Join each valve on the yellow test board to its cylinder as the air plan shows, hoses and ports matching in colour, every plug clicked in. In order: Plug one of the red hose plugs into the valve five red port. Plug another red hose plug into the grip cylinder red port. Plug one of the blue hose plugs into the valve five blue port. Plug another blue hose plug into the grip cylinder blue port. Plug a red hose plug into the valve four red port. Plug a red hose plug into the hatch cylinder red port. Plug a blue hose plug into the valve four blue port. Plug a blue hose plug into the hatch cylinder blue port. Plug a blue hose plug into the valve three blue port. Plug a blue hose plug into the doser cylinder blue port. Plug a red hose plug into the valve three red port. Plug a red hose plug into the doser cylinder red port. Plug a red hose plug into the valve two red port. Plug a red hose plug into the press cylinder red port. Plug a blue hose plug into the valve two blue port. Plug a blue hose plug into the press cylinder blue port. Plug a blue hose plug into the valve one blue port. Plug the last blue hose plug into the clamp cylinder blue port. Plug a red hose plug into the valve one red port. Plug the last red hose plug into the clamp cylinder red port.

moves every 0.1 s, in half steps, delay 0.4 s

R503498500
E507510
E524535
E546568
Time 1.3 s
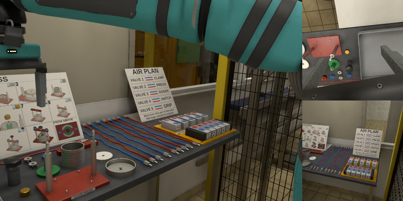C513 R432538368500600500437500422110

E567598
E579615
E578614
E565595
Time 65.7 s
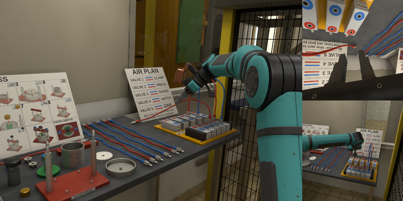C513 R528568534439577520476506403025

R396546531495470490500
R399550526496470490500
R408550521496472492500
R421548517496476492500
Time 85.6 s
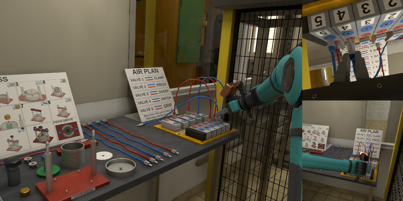C513 R580580529442555560428499431012

R501512499507500498500
R500506497
R500508497
R500512497
R500510497
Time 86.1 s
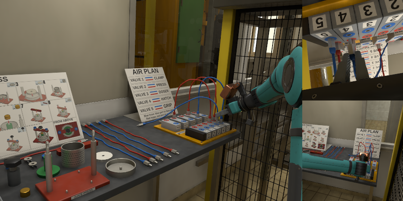C513 R580582529442553562428502431012

hold
hold
hold
R500508497500500500500
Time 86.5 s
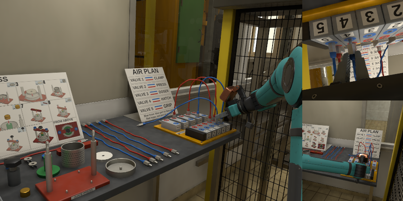C513 R580584529442553562428503431012

R500512497503500500500
R500518497
R500520497
R500524500
R500526500
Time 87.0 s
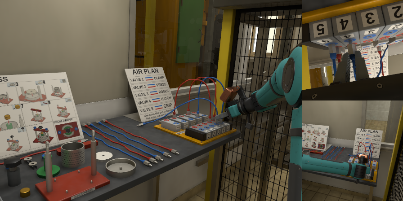C513 R580584529442552563428503431012

R499520501
R500516500
R500504500
R499494501
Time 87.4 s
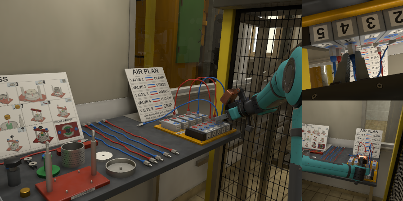C513 R580586528442550564428504431012

R497492500
hold
R499492499
hold
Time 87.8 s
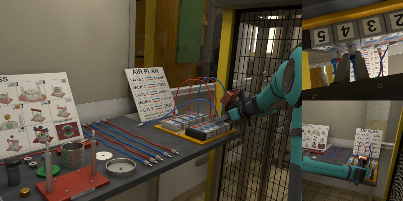C513 R581586528442551563428503431012

hold
hold
R500496497500500500500
hold
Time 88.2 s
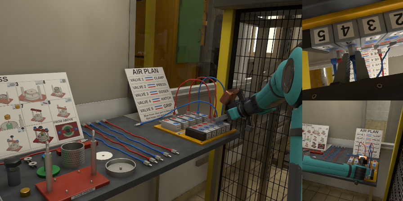C513 R580586529442553563428503431012

hold
hold
R500496497500500500510
R500496497500500500507
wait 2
R504490493501500501500
R514470480
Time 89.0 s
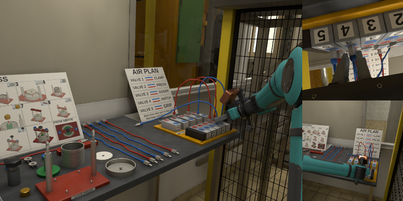C513 R580586529443553563428503431021

R513450463501496499500
R492434448498490493500
R458432440496482487500
R427438440493476484500
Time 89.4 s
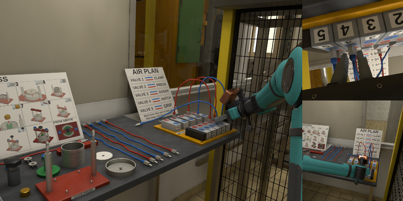C513 R581585528442552563428503431019

R406446446492472483500
R396452455492472481500
R391458474491470479500
R389476502491470480500
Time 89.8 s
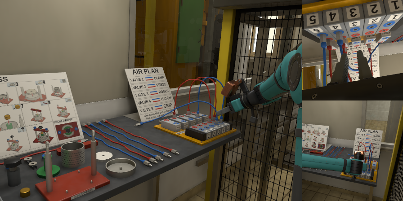C513 R575573518440557556435506424019

R393492533490470480506
R394506553490472483500
R397508558491472482500
R399508560493472484500
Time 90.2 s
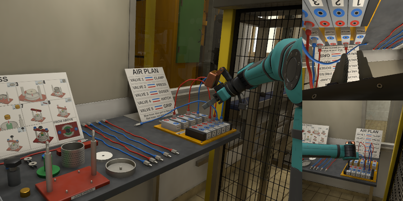C513 R556566513440568541451509413019

R398508559494474483500
R399514558492474484500
R399522553493474483500
R398532549494472483500
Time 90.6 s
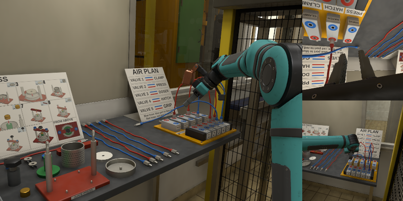C513 R536568523443578526469508405025

R398540541493474483500
R400546536492474483500
R404550531492476483500
R415548526493478484500
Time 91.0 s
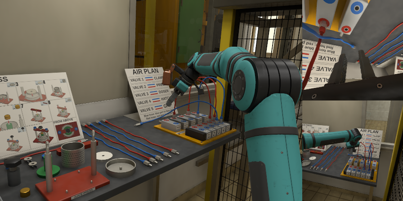C513 R517572534449585513486506401025

R432546521496482488500
R456542515498488494500
R478534507498494498500
R492520499
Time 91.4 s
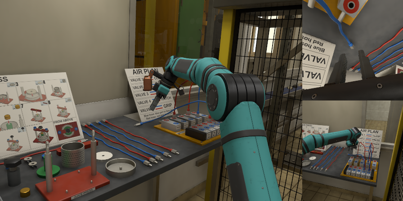C513 R499582541458591500503502400025

hold
hold
R500496498
hold
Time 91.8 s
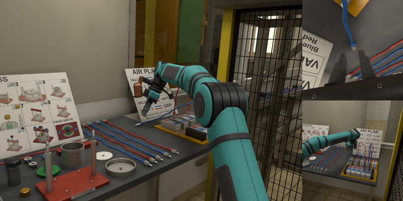C513 R493589543461592497508500400025

R498502498500502500500
R496518496500510502500
R494532496502518502500
R496538496502522504500
R496534494502520504500
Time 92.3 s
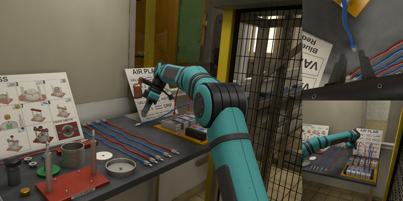C513 R493590543461592497508500400025

R496528496500516504500
R498520496500512502500
hold
R500500496
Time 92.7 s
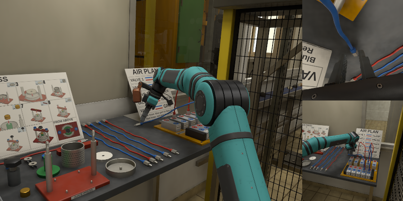C513 R492596543459591502496500400025

hold
R500496498502500500475
hold
hold
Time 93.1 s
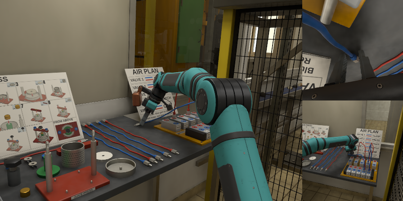C513 R492600542458591504490500400025

hold
hold
hold
R502470496499500494500
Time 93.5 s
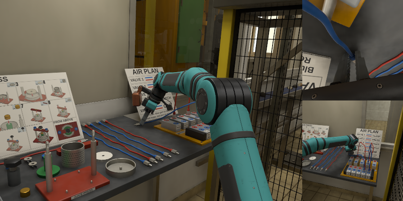C513 R492600542458591504490500400012

R506444495499502488500
R517424492498502476500
R529422489497502468500
R539424488496504462500
R543426485496504458500
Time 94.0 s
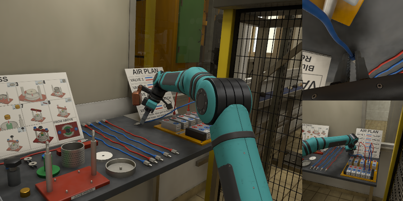C513 R492595542461592504490500400012

R545428485497504456500
R544432485497504454500
R549438486496504454500
R551446485494504456500
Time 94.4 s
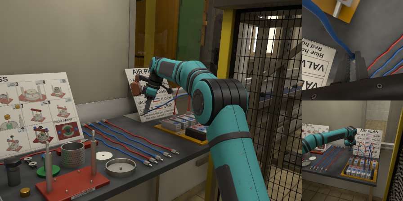C513 R498582541482598503488501401012

R557464486496504456500
R561482487496504456500
R567500488495504454500
R571510489495504454500
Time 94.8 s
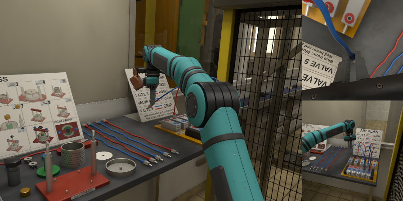C513 R507570538510599501486502401012

R573514489495504454500
R573514488495502456500
R571514488497502456500
R569516491497502456500
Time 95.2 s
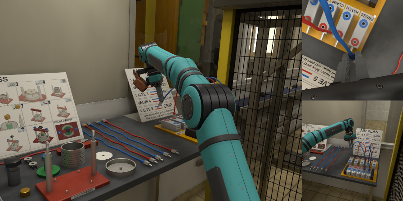C513 R519569537537593497484504401012

R563518490497504460500
R558520492496504464500
R547526492498502474500
R535530494497500484500
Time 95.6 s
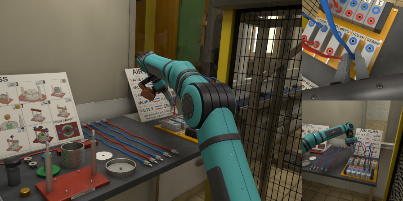C513 R532572535561579494484506402012

R521522494
R510508496500500498500
hold
hold
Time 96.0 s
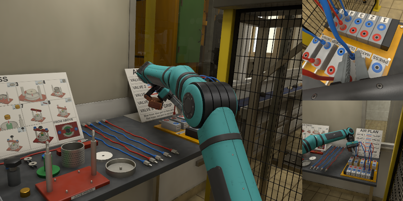C513 R541577534574566492483507402012

hold
R501504496500500502500
R501510496499500504500
R501510496
R500508498
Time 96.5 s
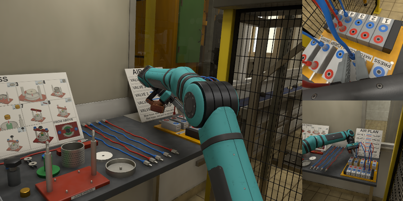C513 R542579534575566492483507402012

R500510498
R500512498
R502510498
hold
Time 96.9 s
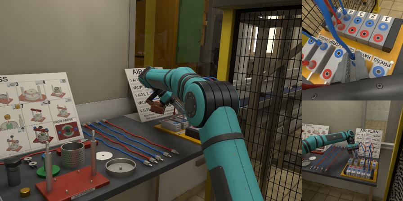C513 R542581534574567491483506402012

hold
hold
R502506498501500504500
R502512498
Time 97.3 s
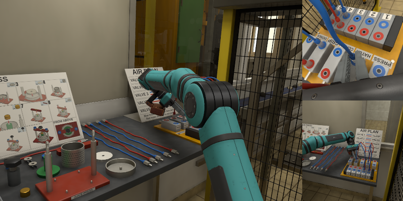C513 R542583534574567491483506402012

R502516498503500504500
R502518498
R502522498
R502526498
hold
R502512500
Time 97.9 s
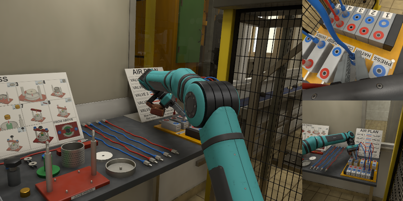C513 R542584534573568492483506402012

R504500499
R504490499
R504488497
hold
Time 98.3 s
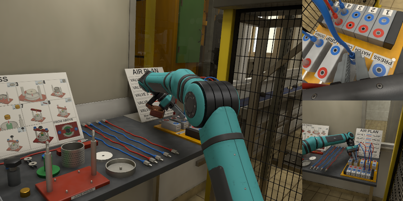C513 R542586534573567492483507402012

hold
hold
R501496496500500500500
hold
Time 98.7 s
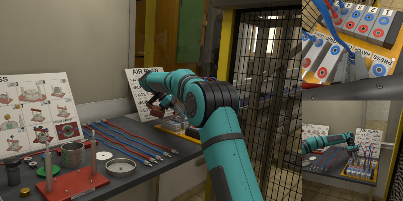C513 R542586534572569491483505402012

hold
hold
hold
R500496498500500500500
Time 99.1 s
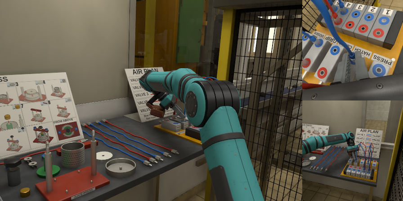C513 R542586534572569491483505402012

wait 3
R502496498502500500510
R502496498502500500507
hold
hold
R493490497
R478470500502500498500
